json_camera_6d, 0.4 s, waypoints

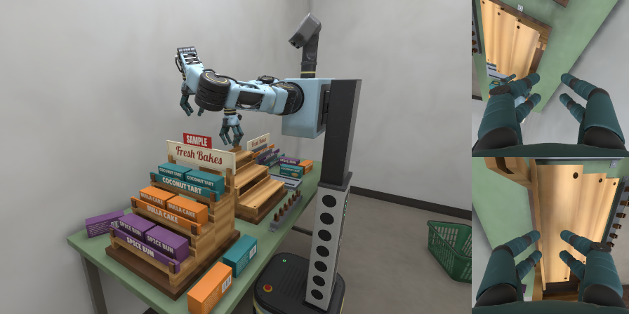R -21 -74 1164, 5 96 27, 82 11 -55, 29, tips 18 -23 131, 19 23 131, -19 23 131, -19 -22 131. L -174 -197 1015, 5 85 52, -98 -5 17, 30, tips 19 23 131, 19 -23 131, -19 -23 131, -19 23 131. Base. Camera 532, 0 -95 -31
{"right": {"position": [-0.021, -0.074, 1.164], "rotation": [0.563, -0.247, 0.788, 0.825, 0.112, -0.554], "gripper": 0.029, "thumb": [0.018, -0.023, 0.131], "index": [0.019, 0.023, 0.131], "middle": [-0.019, 0.023, 0.131], "ring": [-0.019, -0.022, 0.131]}, "left": {"position": [-0.174, -0.197, 1.015], "rotation": [-0.173, 0.524, -0.834, -0.983, -0.048, 0.175], "gripper": 0.030, "thumb": [0.019, 0.023, 0.131], "index": [0.019, -0.023, 0.131], "middle": [-0.019, -0.023, 0.131], "ring": [-0.019, 0.023, 0.131]}, "base": [0.000, 0.000, 0.000]}

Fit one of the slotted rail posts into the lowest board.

{"right": {"position": [-0.018, -0.074, 1.159], "rotation": [0.563, -0.248, 0.788, 0.825, 0.116, -0.553], "gripper": 0.029, "thumb": [0.018, -0.023, 0.131], "index": [0.019, 0.023, 0.131], "middle": [-0.019, 0.023, 0.131], "ring": [-0.019, -0.022, 0.131]}, "left": {"position": [-0.171, -0.196, 1.010], "rotation": [-0.174, 0.526, -0.832, -0.984, -0.050, 0.173], "gripper": 0.030, "thumb": [0.019, 0.023, 0.131], "index": [0.019, -0.024, 0.131], "middle": [-0.019, -0.023, 0.131], "ring": [-0.019, 0.023, 0.131]}, "base": [-0.065, 0.038, 0.000]}
